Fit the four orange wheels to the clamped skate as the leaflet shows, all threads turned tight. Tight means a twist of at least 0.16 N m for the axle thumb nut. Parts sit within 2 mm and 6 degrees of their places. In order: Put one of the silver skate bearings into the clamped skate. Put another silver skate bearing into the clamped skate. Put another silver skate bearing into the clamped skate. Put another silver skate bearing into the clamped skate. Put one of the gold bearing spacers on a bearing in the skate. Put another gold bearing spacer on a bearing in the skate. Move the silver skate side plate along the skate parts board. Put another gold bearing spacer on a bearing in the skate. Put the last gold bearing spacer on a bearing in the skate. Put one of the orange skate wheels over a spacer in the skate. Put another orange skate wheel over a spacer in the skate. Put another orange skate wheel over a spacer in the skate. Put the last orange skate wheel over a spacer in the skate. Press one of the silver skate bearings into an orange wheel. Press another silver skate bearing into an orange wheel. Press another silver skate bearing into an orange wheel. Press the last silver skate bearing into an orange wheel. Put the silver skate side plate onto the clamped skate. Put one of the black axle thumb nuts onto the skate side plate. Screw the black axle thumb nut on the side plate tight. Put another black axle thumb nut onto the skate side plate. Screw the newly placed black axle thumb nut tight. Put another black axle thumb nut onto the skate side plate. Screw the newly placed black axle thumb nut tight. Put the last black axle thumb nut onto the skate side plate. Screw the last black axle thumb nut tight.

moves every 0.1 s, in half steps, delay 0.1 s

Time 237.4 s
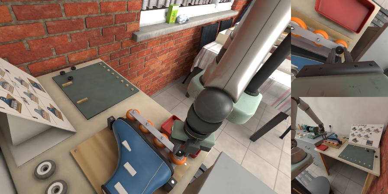C543 R546607298500600500594500467026e583480346

R500498500500606500500
R500498500500606500500
R500498500500606500500
R500498500500604500490
R500498500500590500500
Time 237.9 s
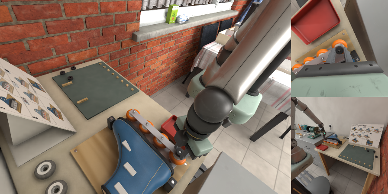C543 R546607298500600500523500403026e590481341

R500498500500568500500
R500498500500538500500e517504489
R500498500500514500500
hold
hold
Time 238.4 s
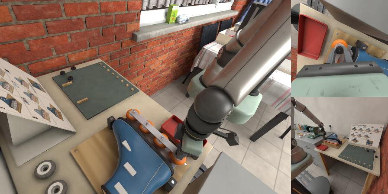C543 R546607298500600500471500404026e595482338

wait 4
R500496500
hold
hold
R500496500500522500500
R500496500500544500500
R500496500500552500500
R500496500500552500500
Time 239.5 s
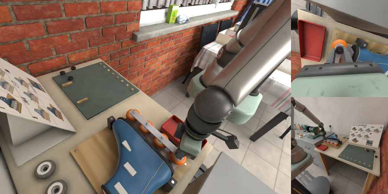C543 R546607298500600500456500410026e596483337

R500496500500552500500
R500496500500552500500
R500496500500552500500
R500496500500552500500
R500496500500552500500
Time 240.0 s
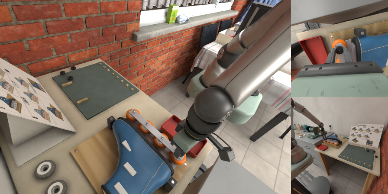C543 R546607298500600500418500442026e600484334

R500496500500552500500
R500496500500554500500
R500496500500552500500
R500496500500538500500
R500496500500524500500
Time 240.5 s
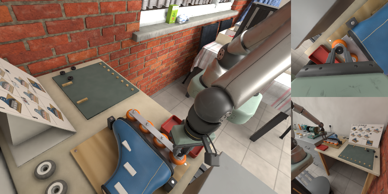C543 R546607298500600500401500488026e604486331

R500498500500518500500
R500498500500518500500
R500498500500518500500
R500498500500520500500
R500498500500534500500
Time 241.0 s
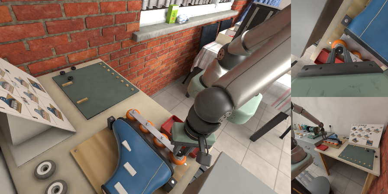C543 R546606298500600500400500507025e606487330

R500498500500548500500
R500498500500552500500
R500498500500552500500
R500500500500500500500
hold
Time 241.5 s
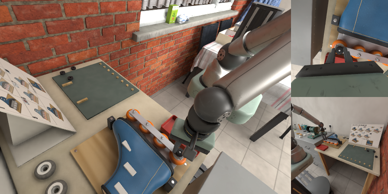C543 R546606298500600500411500545026e609489328

hold
hold
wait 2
R500500500500502500500
R500500500500506500500
hold
